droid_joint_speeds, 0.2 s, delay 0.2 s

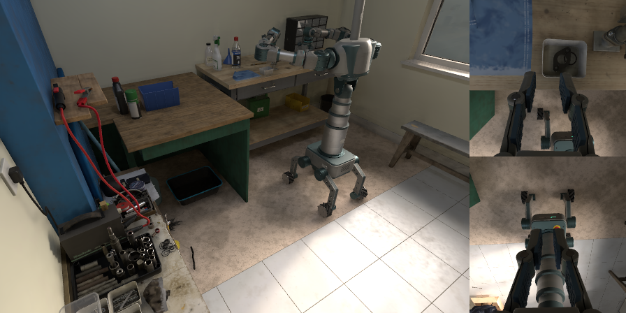R joints 100 19 -81 108 -83 99 -90, 408 -2 326, -1 0 -100, 0 -100 0, 14. L joints 105 55 -87 109 76 -77 57, 582 242 362, 51 -8 -86, 0 -100 9, 30. Torso joints 279. Base. Camera -1150 1486 924, 72 -40 -57, -49 -87 -1

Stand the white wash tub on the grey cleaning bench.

[0.00, 0.00, 0.00, 0.00, 0.00, 0.00, 0.00, 0.85, 0.00, 0.01, 0.00, 0.01, 0.00, 0.00, 0.01, 0.69, 0.000, 0.000, 0.000, 0.00]
